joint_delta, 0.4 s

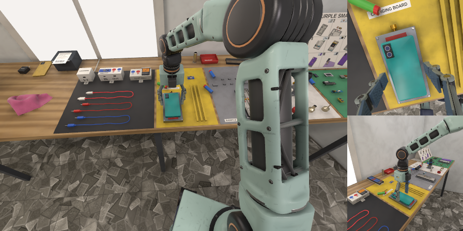R joints -25 39 18 88 -14 55 24, 464 336 51, 0 0 -100, 40 -92 0, 86. Torso joints 218. Base. Camera -10 160 595, 57 20 -79, 33 -94 0

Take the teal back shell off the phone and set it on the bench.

R499506498503498490501500
